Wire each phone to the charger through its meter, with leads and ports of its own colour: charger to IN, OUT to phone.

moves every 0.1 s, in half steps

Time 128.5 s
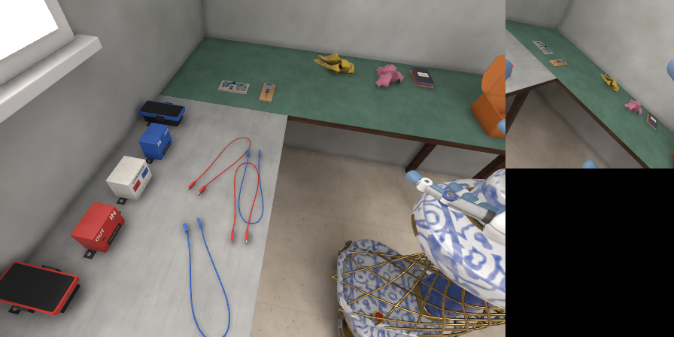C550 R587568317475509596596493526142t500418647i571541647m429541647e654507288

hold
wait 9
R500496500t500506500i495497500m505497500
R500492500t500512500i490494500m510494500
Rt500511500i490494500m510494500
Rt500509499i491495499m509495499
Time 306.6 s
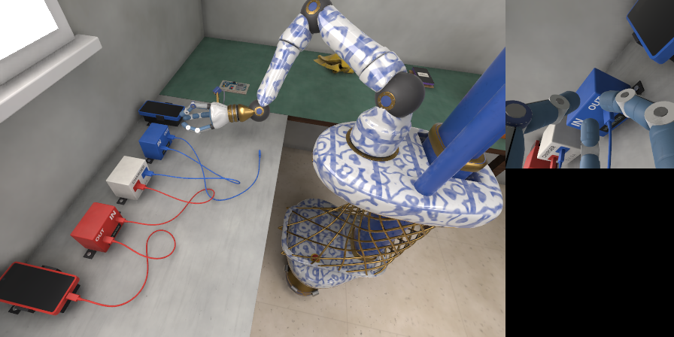C550 R448629418401514495514599501022t500481647i516509647m484510647e549559455

R506488500
hold
hold
R504498499508500498500t500499500i501501500m499500500
R508494498515502494500
R515490494527504486500
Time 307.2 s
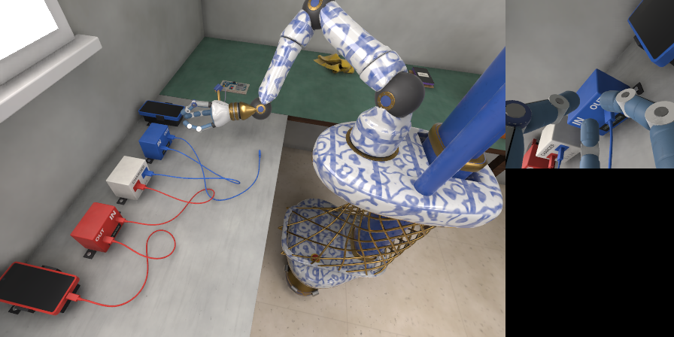C550 R449628418401516496516599506023t500481647i517510647m483510647e549555454

R522488491539504478500
R528486490545506475500
R530486487545508470500
R531488485544510466500
R533490484543512462500
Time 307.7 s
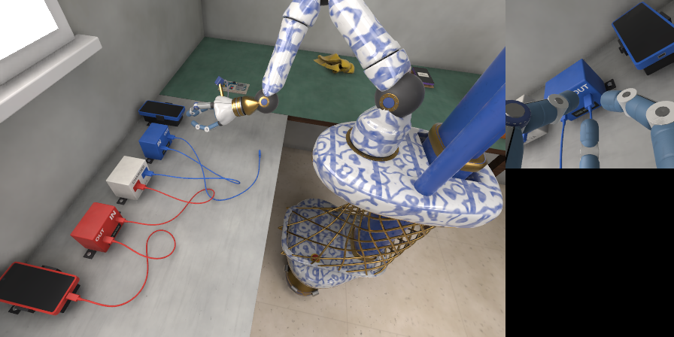C550 R456626416407535509535586536024t500480647i517510647m483510647e546534436

R538492481541514461500
R541496478538514460500
R545500475537516456500
R547504470535516455500
R553508466530518454500
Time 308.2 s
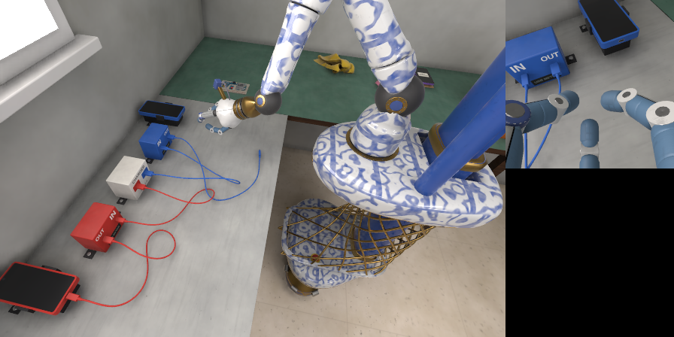C550 R468626411428559538568548555024t500480647i517510647m483510647e545518409

R555512465528520452500
R558516464525520451500
R562518461523520450500
R566522462521520450500
R572528460518520449500
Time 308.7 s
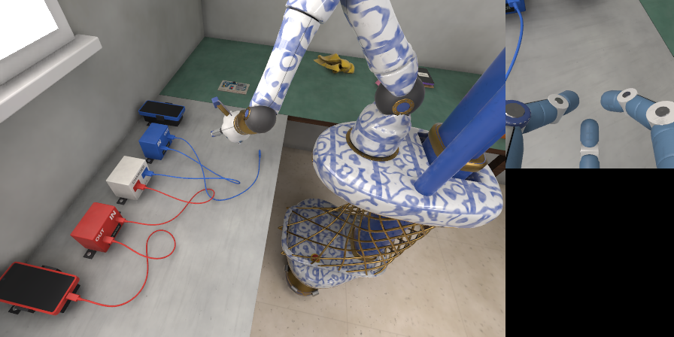C550 R482629404460570559587508549024t500480647i517510647m483510647e541519394

R585536456517518449500
R595540456514516454500
R593540463511510466500e464540477
R583536470507506475500
R560526478504504484500
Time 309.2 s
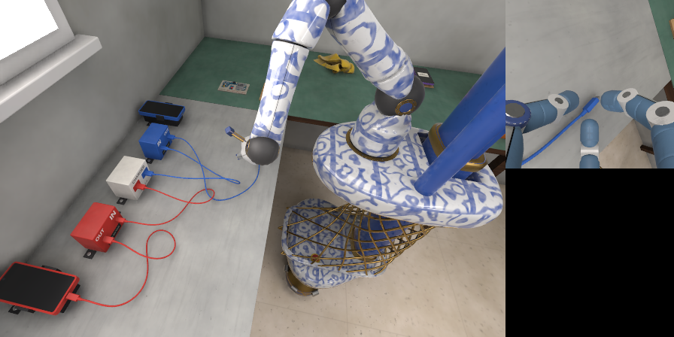C550 R507639393495570571587468537024t500480647i517510647m483510647e533528387

R537518485502502491500
R517508495
hold
R500500500
hold
R501500502
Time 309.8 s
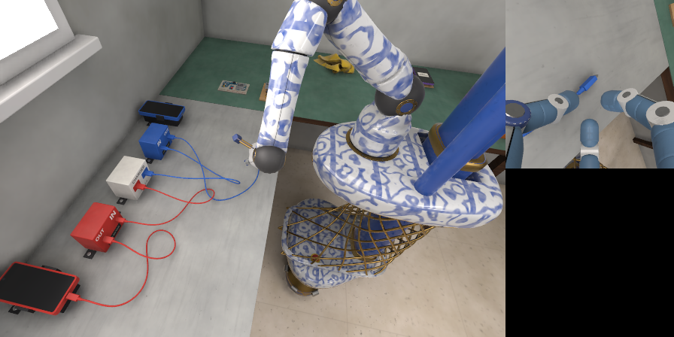C550 R512642391498570572586465536024t500480647i517510647m483510647e531530386

R500502508
R501506516
R500512529499500498500
R500514537
R500520537
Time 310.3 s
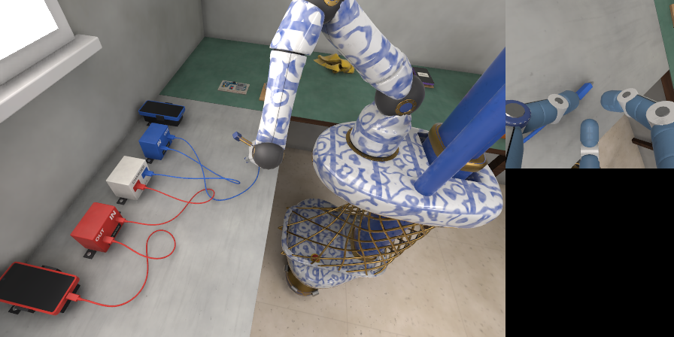C550 R512644397499570572586464536024t500480647i517510647m483510647e531530388

R501524531
R500524521
R500520508
R500512500
hold
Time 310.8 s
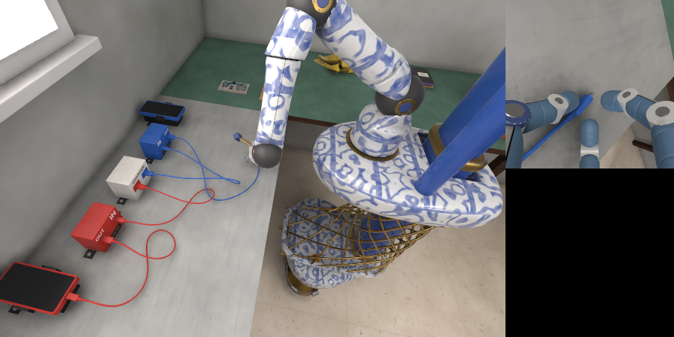C550 R512649401499570572586464536024t500480647i517510647m483510647e529533390

R500500500
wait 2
R500504500502500499500
R501508502
R501512502
R500512500
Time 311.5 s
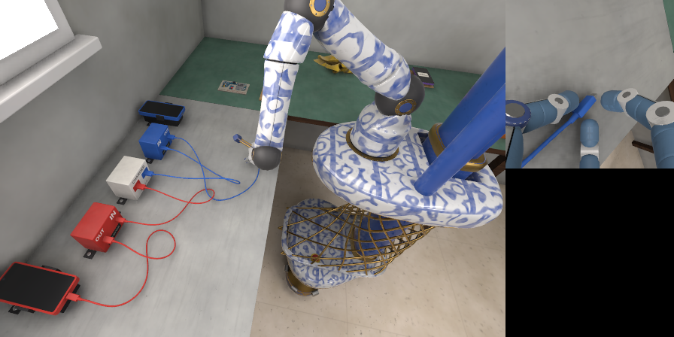C550 R512651401499569572586464536024t500481646i517510647m483510647e528535389

R500498500
hold
R502498501t500498501
hold
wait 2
R499502498t500502500i499499500m501499500
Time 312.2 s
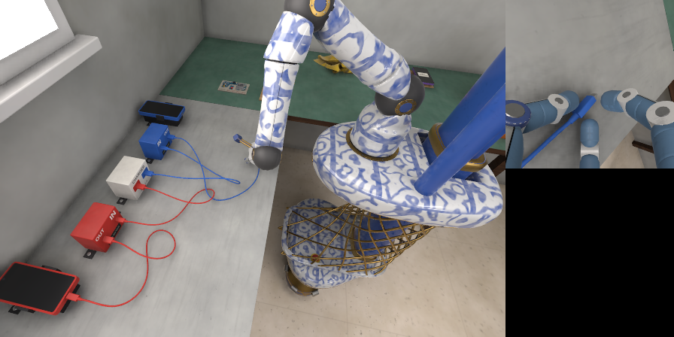C550 R512650402499569572586464536024t500480647i517510647m483510647e528535389

R499506496t500505500i496497500m504498500
R499508496504498501500
R501508498511498501500t500504500i496497500m504498500
R502510499517500501500t500504501i495497500m504497500
R502512499516500499500t500503501m504497500
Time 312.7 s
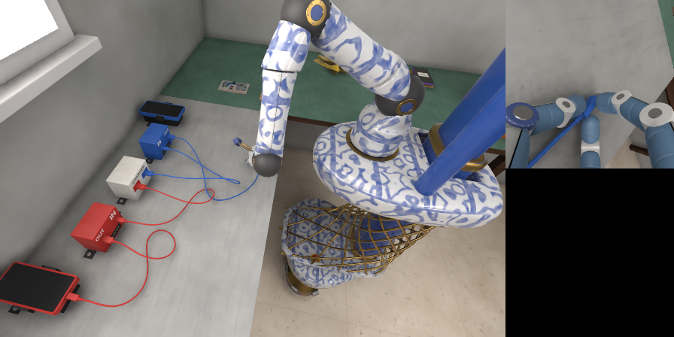C550 R512651401498564577586462534011t500488646i513507647m489508646e525538385

R502510499516500499500t500503501i495498500m503497500
R502508501515500500500t500497501i495497500m498499500
R502508501510500499500i495497500
Ri495497500
Rt500501500i497498498m502496499
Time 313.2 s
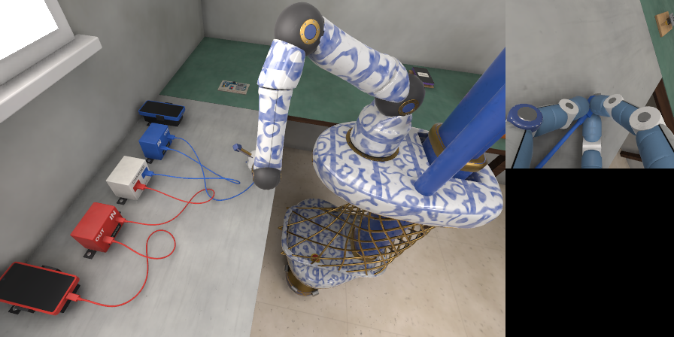C550 R512652400498556583586459530005t500490645i508504648m490508646e523543380

Rt500505498i492496494m508493496
Rt500509496i487493490m512490493
Ri486492490m512490492
Ri499500500
Ri500500501m507494496
Rt500508496
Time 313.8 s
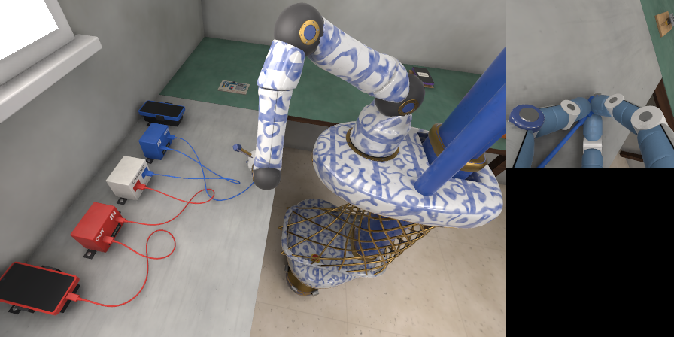C550 R512652400498556583586459530004t500492645i509505647m492508646e523543380

Rt500505497i498499499
Rt500505498m507492495
hold
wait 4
R501484502
R493466506498498501500i499499500
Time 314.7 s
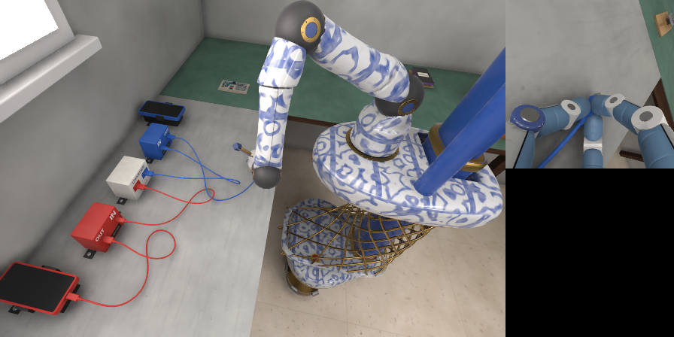C550 R512651400498556583586459530004t500492645i508505647m492508646e524542380

R468456534495488506500i499500500
R444456566493480510500
R429464585490470515500
R426472588486464525500t500506497e539448564
R432478580484460532500e540456565
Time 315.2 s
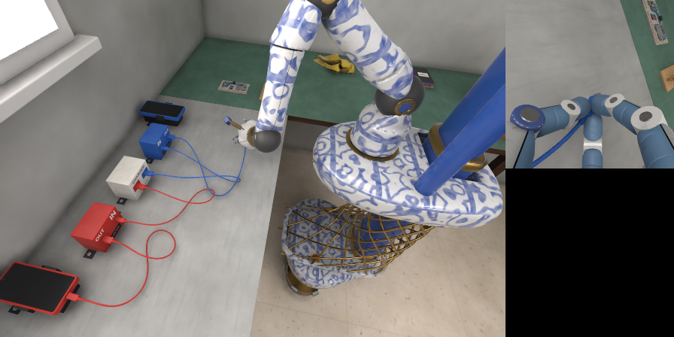C550 R496641418471561574581474552004t500492645i509505647m492508646e532529392

R440480574481456537500e538464568
R449484561480456537500e534474573
R455486553476456538500
R458490548472458539500
R458490543469460538500
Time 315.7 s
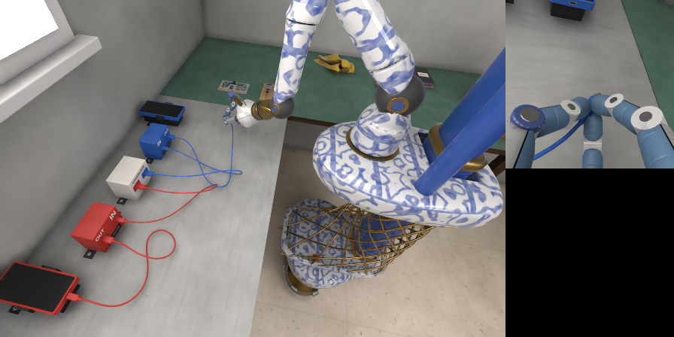C550 R482637432430556544559511580004t500492645i509505647m492508646e541523412

R458492541465462537500
R457494538462464534500
R458496533458466533500
R460498528455468532500
R461502524451472531500
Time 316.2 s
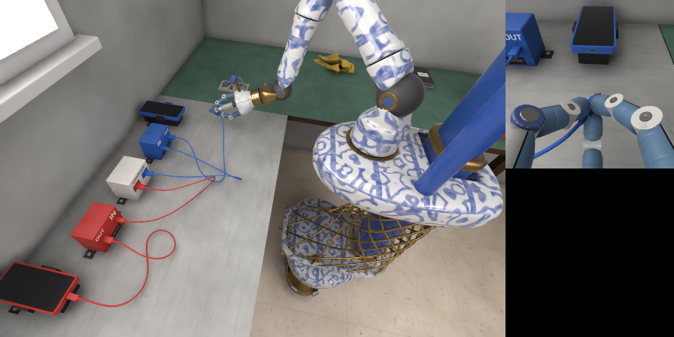C550 R471636439410543507529548582004t500492645i509505647m492508646e553532441

R460504520448476530500e541586597
R457508517447476526500e529594579
R454514513448476523500e515604564
R450524513454476520500
R448532507461476516500
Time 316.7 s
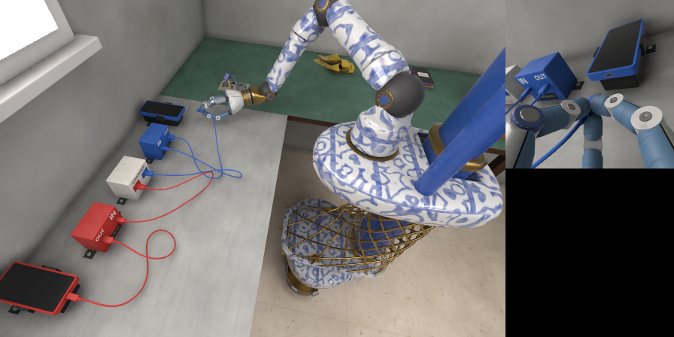C550 R460638442405518474500583556004t500492645i509505647m492508646e558556460

R457532504472480512500
R471524502483486507500
R485512500
R496504499496500501500
hold
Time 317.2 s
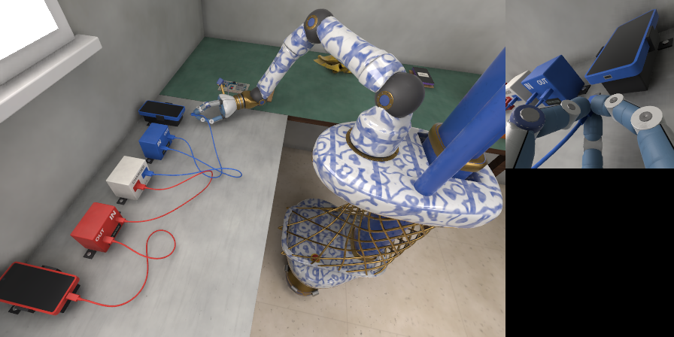C550 R453643442408508462490590543004t500492645i509505647m492508646e554569462

hold
R494500502
R487500504501502502500
R479500506499502504500
R475500507499504504500
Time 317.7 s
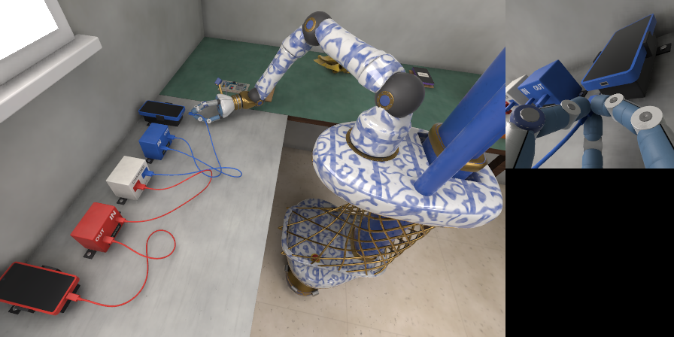C550 R450643443407506463489590543004t500492645i509505647m492508646e553571461

R476502505
R480500504499502502500
R488500501
hold
hold
hold
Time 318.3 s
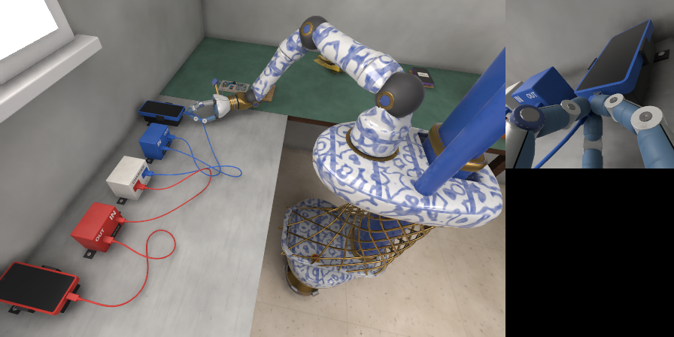C550 R447643444407505464488590542004t500492645i509505647m492508646e551574461

R498500501
R498502499
R495502497
R494502495
R494502495
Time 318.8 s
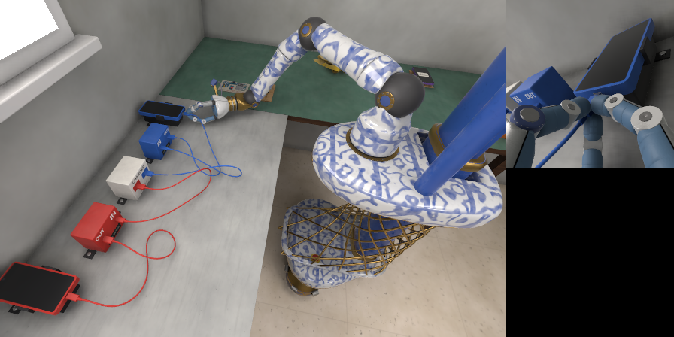C550 R446643443407505464488590542004t500492645i509505647m492508646e551574460

R495502497
R493502498
R500500500
R502498501
hold
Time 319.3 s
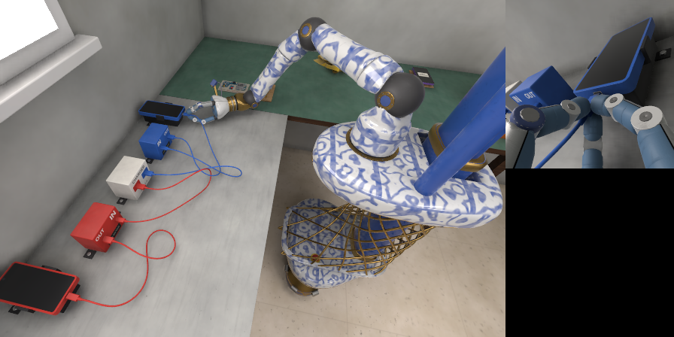C550 R446644443407505464488590542004t500492645i509505647m492508646e551575460

hold
hold
hold
R496500501
hold
R494500502
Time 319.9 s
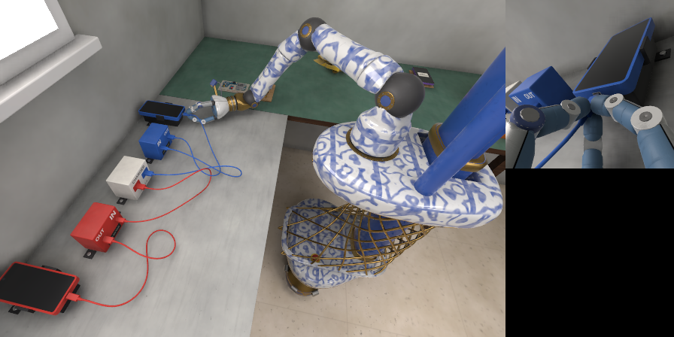C550 R445644443407505464488590542004t500492645i508505647m492508646e550575460

R494498502
hold
hold
R496500499
hold
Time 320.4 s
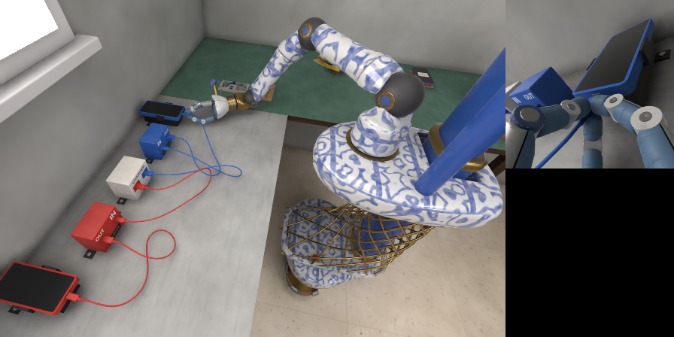C550 R445643443407505464488590542004t500492645i508505647m492508646e550575460

Rt500509496i496497497
Rt500516491i494496495m514487489
Ri491495493
Ri490494493
Rt500514492i489493492
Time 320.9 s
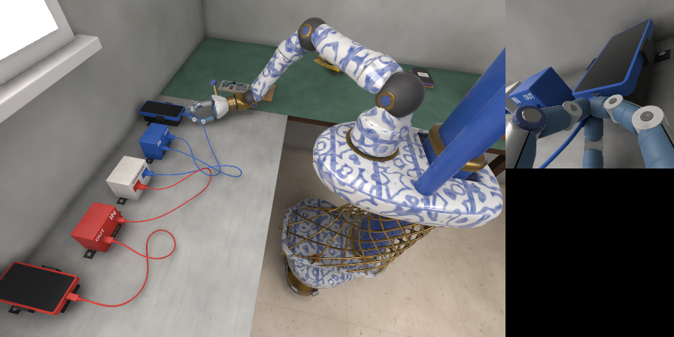C550 R445643444407505464488590542002t500494645i507504645m492509646e550575460

Ri488492493
R496500499i487491493
hold
hold
Ri499500499
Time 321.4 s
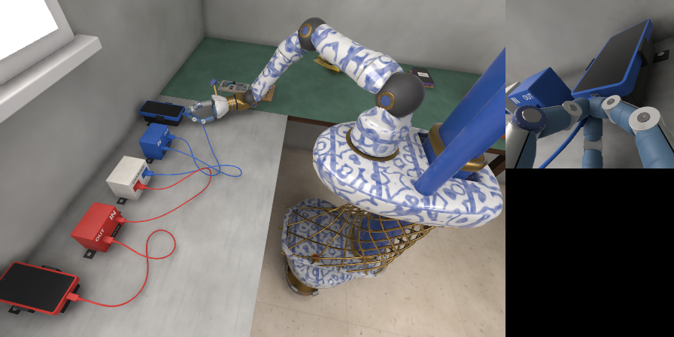C550 R445644444407505464488590542001t500493645i506503646m492508646e550575460

hold
hold
Ri497498498
Ri495497497
R496498499500504500500i493496497
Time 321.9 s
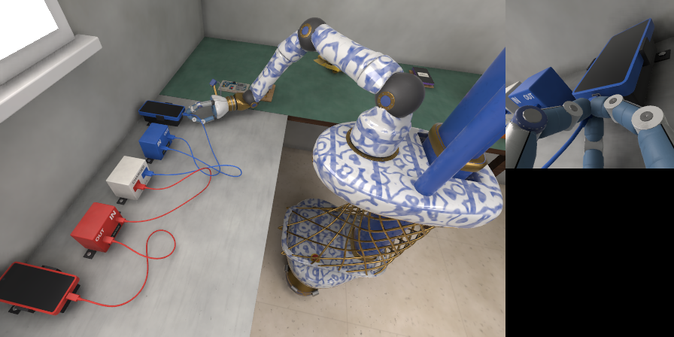C550 R445643443407505464488590542002t500494645i507504646m492509646e550575460

R495498497500508500500
R493498498500510500500
R491498496500510500500i498499499
R487498498500508500500i498498499
R485498498i497497498
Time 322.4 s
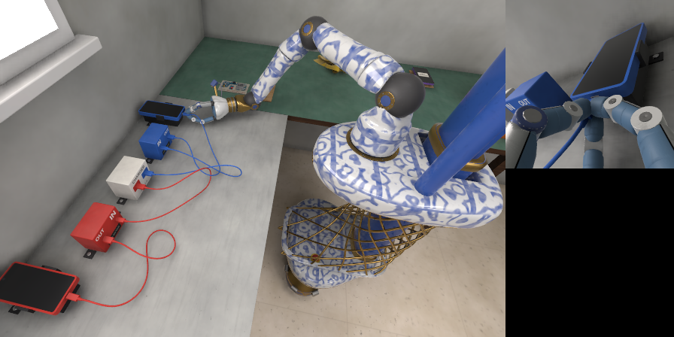C550 R445643443404505471491590543002t500494645i507504646m492509645e551574460

R485498500500504500500i495496497
Ri494495497
R485498500i494494497
hold
R485498500
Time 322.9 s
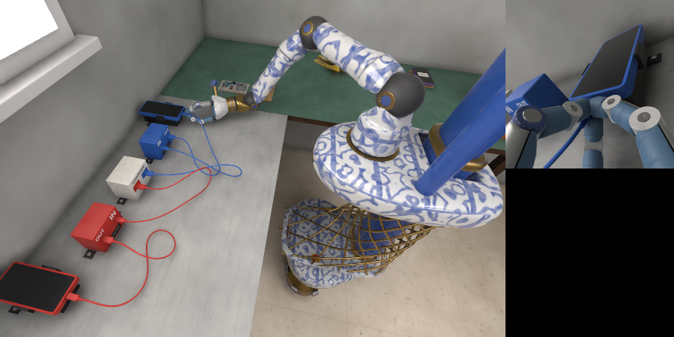C550 R444643444404505472492590543000t500494645i506503646m492509645e551574460

hold
R487498500501500502500
hold
hold
R487500498
R485502498
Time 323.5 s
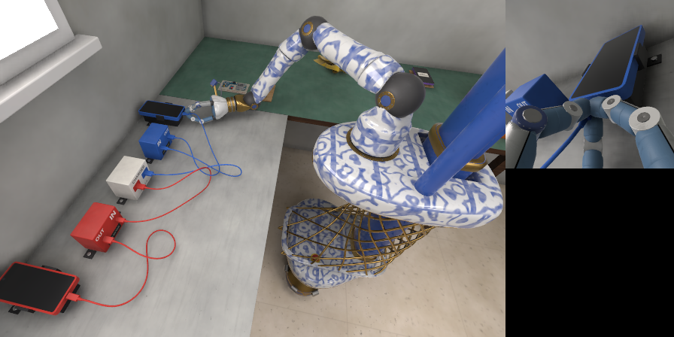C550 R444643444404505472492590543001t500494645i506503646m492509645e551574460

R485504498i499500499
Ri499500498
R484502496i498500498
Ri497499498
R483500499i496498498
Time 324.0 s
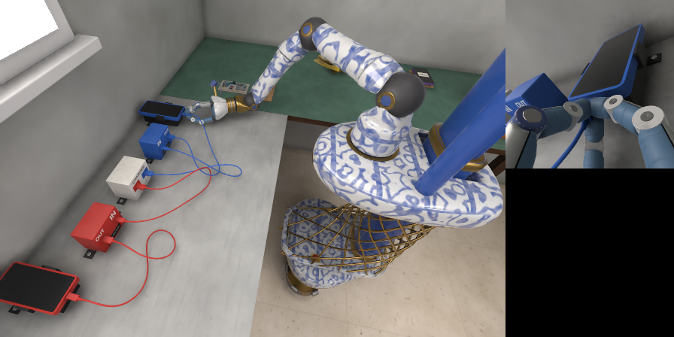C550 R444643444404505472492590543001t500495644i506504645m492510645e551575460

Ri495497499
hold
hold
R484498496
R484498494i499498499
